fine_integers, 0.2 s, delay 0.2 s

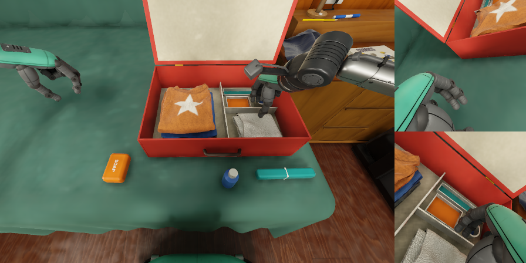R 617 -185 95, -6 0 -100, 100 1 -6, 49, tips 15 15 125, 24 79 125, 6 79 126, -10 40 66, -21 39 59. L 618 359 147, 0 0 -100, -69 73 0, 34, tips 15 -23 125, 24 -71 125, 7 -72 126, -10 -40 66, -22 -39 59. Base. Head 0 27. Camera 295 0 436, 56 0 -83, 0 -100 0
61723,-18521,9459,-21801,-21992,655,4939,1490,1457,12466,2359,7860,12541,626,7933,12556,-993,4024,6606,-2110,3928,5939,61801,35883,14749,-11619,29150,27,3363,1463,-2286,12456,2386,-7124,12519,658,-7173,12553,-1016,-4041,6567,-2165,-3901,5907,0,0,0,-9,4788

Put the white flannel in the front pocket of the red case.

60670,-17467,13730,-21344,-22837,81,5033,1501,1384,12465,2357,7885,12539,622,7966,12552,-993,4022,6570,-2155,3937,5863,61802,35898,14756,-11619,29150,25,3368,1476,-2263,12458,2382,-7117,12518,655,-7168,12548,-1030,-4053,6479,-2141,-3903,5920,-6,24,1,-9,4791
